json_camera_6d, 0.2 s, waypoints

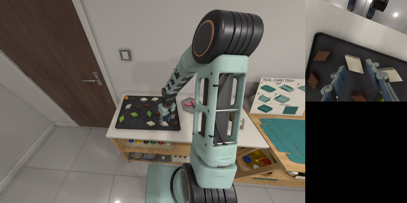R 88 142 753, 0 68 73, -85 39 -36, 47. Base. Camera 714, 0 -68 -73
{"arm": {"position": [0.088, 0.142, 0.753], "rotation": [0.531, 0.622, -0.575, -0.847, 0.389, -0.362], "gripper": 0.047}, "base": [0.000, 0.000, 0.000]}

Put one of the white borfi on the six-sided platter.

{"arm": {"position": [0.088, 0.142, 0.755], "rotation": [0.530, 0.623, -0.575, -0.848, 0.387, -0.362], "gripper": 0.047}, "base": [0.000, 0.000, 0.000]}
